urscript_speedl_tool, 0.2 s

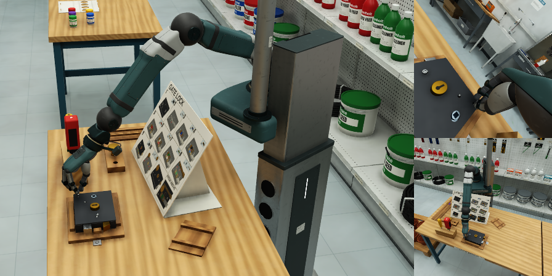R -361 1011 1478, -1 100 -1, -88 -2 -48, 0, tips 15 38 125, 24 53 126, 6 54 125. Base. Camera 1080, 2 48 87, 100 -3 0

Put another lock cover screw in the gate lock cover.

speedl(in_tool([0.005, -0.002, 0.012, 0.00, 0.00, 0.00]), a=5)
rq_move(255)
set_thumb([0.000, 0.000, 0.000])
set_index([0.000, 0.000, 0.000])
set_middle([0.000, 0.000, 0.000])
set_base([0.000, 0.000, 0.00])
